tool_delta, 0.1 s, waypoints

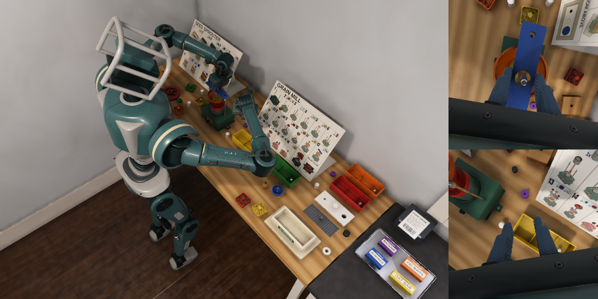R 96 1172 1103, 5 88 48, 99 0 -11, 31. L -38 1143 1260, -20 95 24, 78 1 62, 33. Base. Camera 1371, 0 79 61, 100 0 0

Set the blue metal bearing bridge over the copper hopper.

R500500500501500500500 L499500502499501501467 B500500500
